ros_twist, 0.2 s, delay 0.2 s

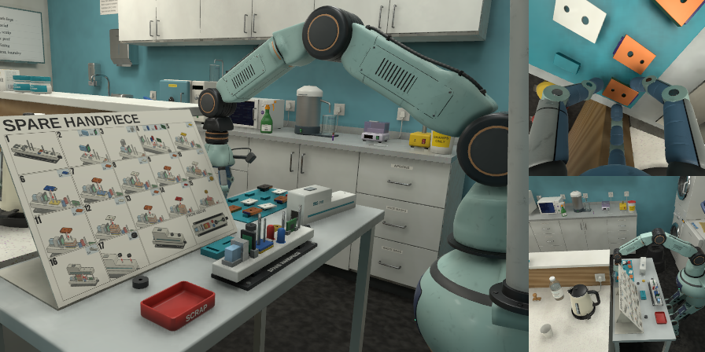R 613 -24 24, 0 0 -100, 0 100 0, 42, tips 0 -29 146, 25 14 146, -25 14 147. Base. Camera -75 800 327, 53 -82 -22, -83 -55 4

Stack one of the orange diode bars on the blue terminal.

twist: {linear: {x: 0.000, y: 0.001, z: -0.003}, angular: {x: 0.00, y: 0.00, z: 0.00}}
gripper: {position: 0.041}
thumb: {thumb_x: 0.000, thumb_y: 0.009, thumb_z: -0.001}
index: {index_x: -0.010, index_y: -0.005, index_z: 0.000}
middle: {middle_x: 0.015, middle_y: -0.005, middle_z: 0.000}
cmd_vel: {linear: {x: 0.000, y: 0.000}, angular: {z: 0.00}}
